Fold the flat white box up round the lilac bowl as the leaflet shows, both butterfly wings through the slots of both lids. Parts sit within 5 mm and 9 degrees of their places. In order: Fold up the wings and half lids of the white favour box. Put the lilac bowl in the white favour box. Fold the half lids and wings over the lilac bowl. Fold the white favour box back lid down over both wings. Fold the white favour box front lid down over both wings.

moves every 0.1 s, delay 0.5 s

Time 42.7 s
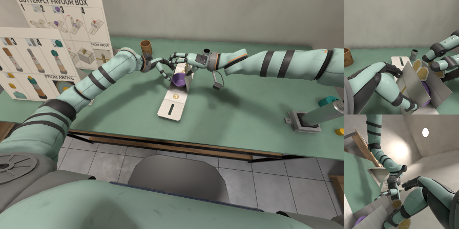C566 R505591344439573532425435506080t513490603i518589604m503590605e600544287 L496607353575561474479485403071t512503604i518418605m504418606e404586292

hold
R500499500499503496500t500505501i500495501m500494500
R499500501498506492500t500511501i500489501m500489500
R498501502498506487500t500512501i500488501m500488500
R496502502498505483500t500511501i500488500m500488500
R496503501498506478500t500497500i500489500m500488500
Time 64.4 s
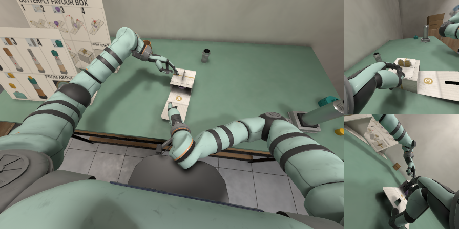C566 R497616302493590543485456589030t513510591i513569592m505536563e576593280 L491608350525581447410500457000t528435579i524408602m504466553e420580304

R503500507e504489508 L501500499i500499499
R503499509i500501500e504489507
R503499509 L500500499
R503496508
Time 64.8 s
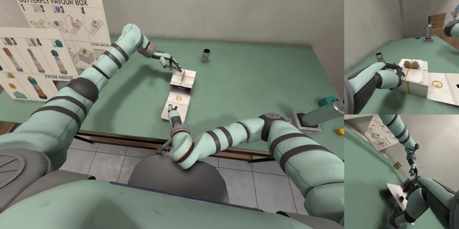C566 R497619302493590543485456589026t513512591i513565591m505536561e576593280 L494609354525581447410500457000t528435579i524408602m504466553e425579306

R503491507
R502482506 Li498500500
R502474506t499500500e503488507
R503472508e503485508
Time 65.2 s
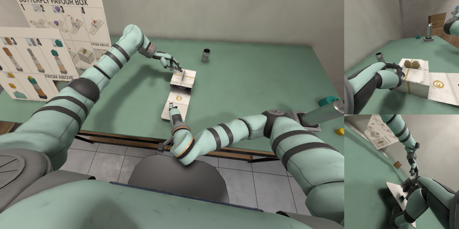C566 R498620305493590543485457589028t513512591i513567591m505536562e578589282 L495609354525581447410500457000t528435579i525408602m504466553e425579306

R503472510e504485507 Li499502501
R504473511e505484508
R505475513e506483508
R505476515e507481508 Li499503502
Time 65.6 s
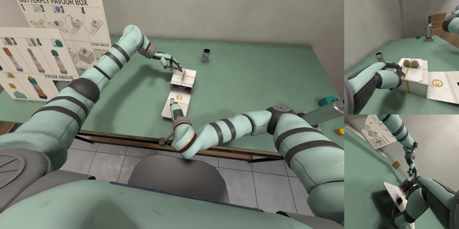C566 R499615308493590543485457589028t513511591i513567591m505536562e579585285 L495609354525581448410500457000t528435579i525406601m504466553e425579306

R505477517e507479507
R506479519e509479506 Li498504502
R507480520e510479505 Li498502501
R507482521e510479504
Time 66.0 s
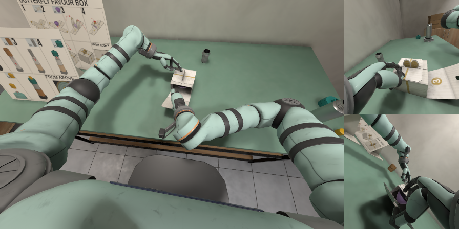C566 R501603313493590543485457589028t513511591i513567591m505536562e581579288 L495609354525581448410500457000t528435579i525406601m504466553e425579306

R507485523t501500499e509481502
R508487524e509483501
R508489524e509485501
R508492525e508488500
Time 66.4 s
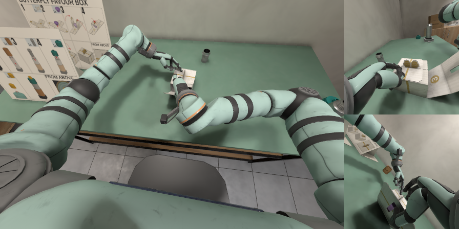C566 R503594322493590543485457589028t513511591i513567591m505536562e584570290 L495609354525581448410501457000t528435579i524406602m504466553e425579306

R508495526t499500500e506490500 Li499502500
R509498526e505493499
R508501526e504496499
R508505523e502499499 Li499504501
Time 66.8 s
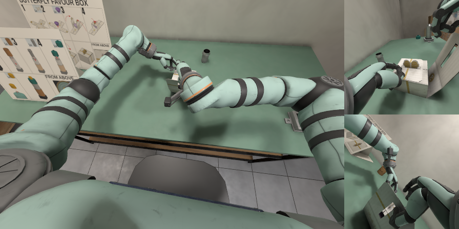C566 R505589331493590543485457589028t513511590i513567591m505536562e587564291 L495610354525581448410501457000t528435579i524406602m504466553e425579306

R507510519e501503499 Li499505501
R505511514e500505499
R503511509e499505499 Li498505502
R502512507e499506499 Li498505502
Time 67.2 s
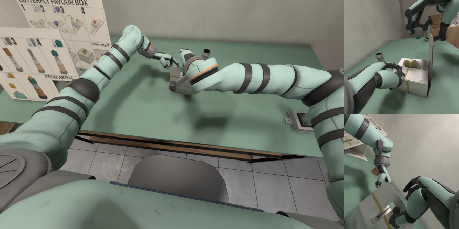C566 R509587345493590543485457589028t513511590i513567591m505536562e590559291 L495609354525581448410501457000t528435579i524406601m504466553e425579306

R502512505e499507499 Li498505502
R502513504e499508499
R501512503e498507499 Li498505502
R501506501e499504500
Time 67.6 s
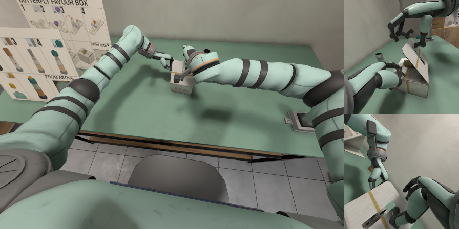C566 R512592353493590543485457589028t513511590i513567591m505536562e590560291 L495609354525581448410501457000t528435579i525407601m504466553e425579306

R500501499e499501500 Li498505502
hold
hold
Rt500499501 Li498504502
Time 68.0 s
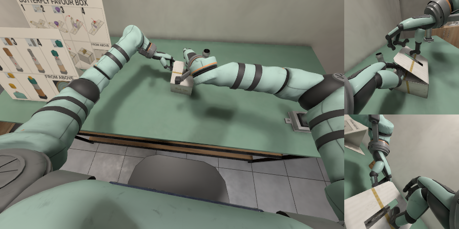C566 R512597355493590543485457589028t513511590i513567591m505536562e590563290 L495609354525581448410501457000t528435579i524408601m504466553e425579306

hold
L500499500
L498496507
L496492513i498503501
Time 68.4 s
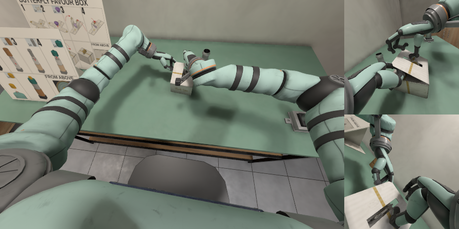C566 R513599356493590543485457589027t513512590i513567591m505536562e589563290 L495609354525581448410501457000t528435579i524408602m504466553e425579306

R501499500 L494488516i499503501
R501500500501499500500 L489485516i501497499
R502503500501498500500 L481482513
R503506501500498500500 L474479511i501496498
R502507501t500500499 L471478511i501498499
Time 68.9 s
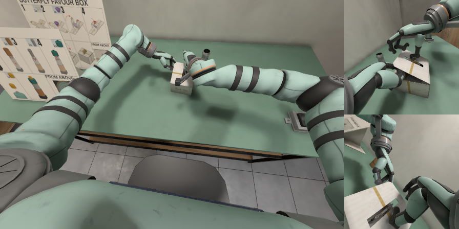C566 R513599356493590543485457589028t513512591i513567591m505536562e589563290 L494609357525581447410500457000t528435579i523411604m504466553e427577308

R501507501 L472479510
R500506500 L481485506
R500505499 L490491502
R501504499
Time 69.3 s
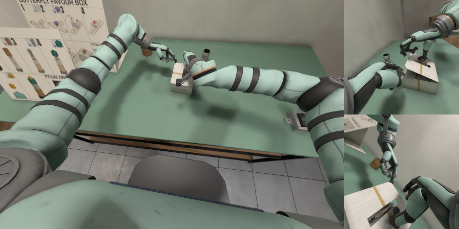C566 R513601356492590543483456588028t513511591i513567591m505536562e590564289 L487602363525581447410500457000t528435579i523409603m504466553e428570310

R501503500 L500498499
R500502500
R500502499
hold
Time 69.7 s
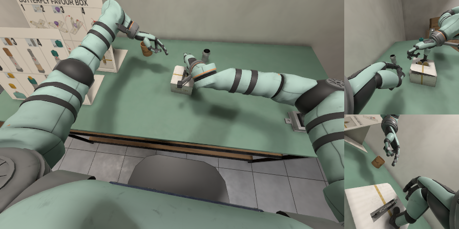C566 R513604357492590543483456588028t513511590i513567591m505536562e590566289 L478596368525581447410500457000t528435579i524408602m504466553e427565312

R501499499
R501495499t500499500
R500489499
R500483499e501490503
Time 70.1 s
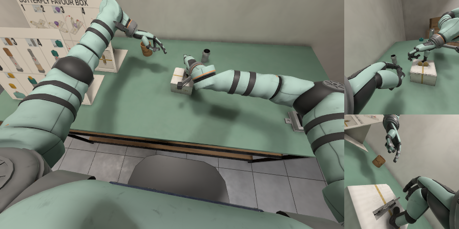C566 R513606357492590543483457588028t513511590i513567591m505536562e590567289 L477595368525581447410500457000t528435579i524408602m504466553e427564312

R500481499e501488503
R500487499e500493502
hold
Rt500501500
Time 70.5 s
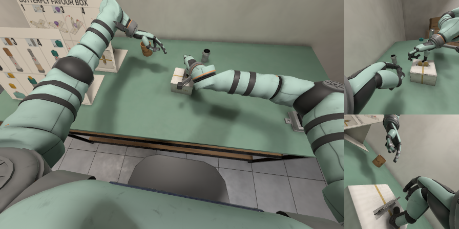C566 R514605357492590543483457589028t513511590i513567591m505536562e590566289 L477595368525581447410500457000t528435579i524408602m504466553e427564312

hold
R502497498t500497501i500504501 L499497497
R507490495t500491507i500509508 L494495493
R513483489t500488512i499514514 L488492489
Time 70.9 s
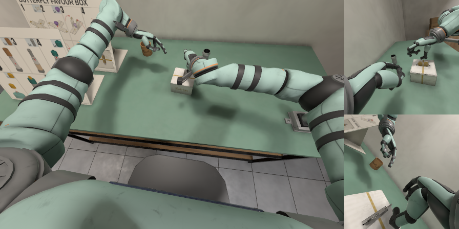C566 R513599357492590543483456588028t513511590i513567591m505536562e590563290 L477595368525581447410500457000t528435579i524408602m504466553e427564312

R519478478t499484512i500515511 L485490487
R524476468t501486507i500511504e529485485 L484490487
R527477464t502491502i501506500e531483482 L484490487
R526478466t500495499 L485490488
R520482472 L487492490
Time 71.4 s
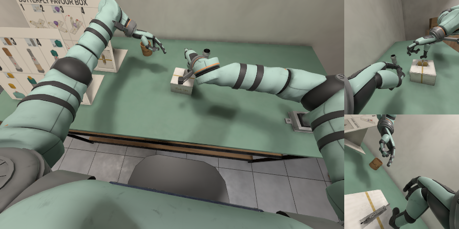C566 R515597356492590543483456588036t513507594i513574596m505536562e594561288 L475594366525581448410500457000t528435579i524408602m504466553e422566310

R514487480 L491494493
R507493490 L496497496
L499498498
hold
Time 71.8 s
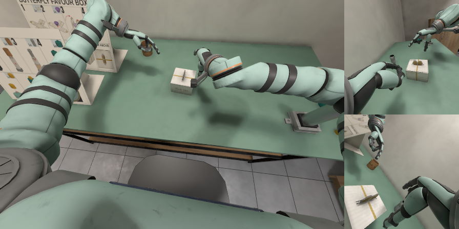C566 R526587343492590543483456588059t514491604i513588604m505536562e607554281 L468590362525582448410500457000t528435579i524408602m504466553e413567307

hold
hold
hold
hold
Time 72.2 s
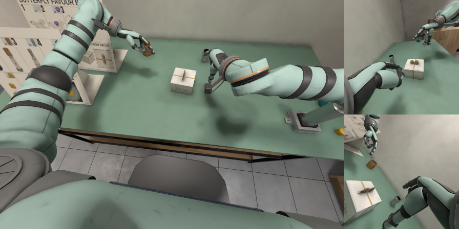C566 R531583336492590543483456588061t513489603i513589604m505536562e611552278 L464589360525582448410500457000t528435579i524408602m504466553e410567306

hold
hold
hold
hold
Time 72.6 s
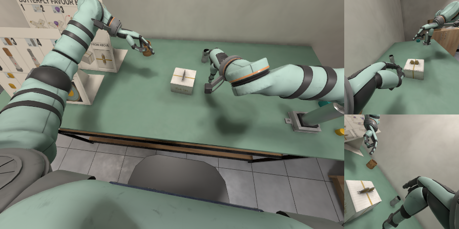C566 R531583336492590543483456588061t513489603i513589604m505536562e611552278 L464589360525581448410500457000t528435579i524408602m504466553e410567306

hold
hold
hold
hold
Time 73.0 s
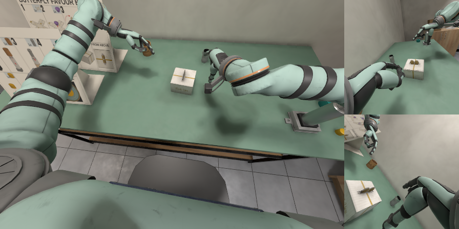C566 R531583336492590543483456588061t513489603i513589604m505536562e611552278 L464589360525581447410500457000t528435579i524408602m504466553e410567306

hold
hold
hold
hold
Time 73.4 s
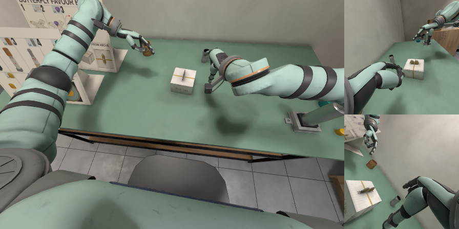C566 R531583336492590543483456588061t513489603i513589604m505536562e611552278 L464589360525581447410500457000t528435579i524408602m504466553e410567306

done
